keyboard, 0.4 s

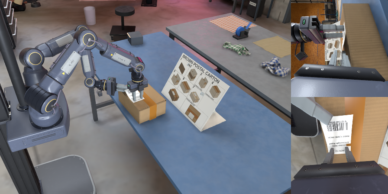R -38 966 1245, 0 100 0, 85 0 52, 36. L -105 953 1315, 99 10 -13, -8 99 13, 14. Base. Camera 1083, 0 61 79, 100 -1 0

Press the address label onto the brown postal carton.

L> a15 w2
